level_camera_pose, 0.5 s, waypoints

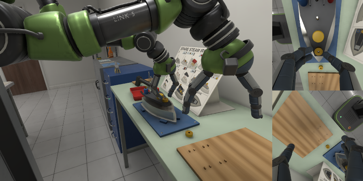R 178 170 299, 0 100 0, -94 0 34, 126, tips 0 -73 145, 12 71 147, -12 72 147. L 101 233 559, -1 100 -1, 98 1 22, 27, tips 0 23 146, 12 -21 146, -12 -21 147. Base. Camera 344, -3 35 94, 100 8 0
R544543325500600500406500534126t500500500i500500500m500500500 L525558390499600499598501522027t500500500i500500500m500500500 B500500500

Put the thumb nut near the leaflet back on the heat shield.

R545543325 L526558390500600500537500593033t500503500i500496500m500496500
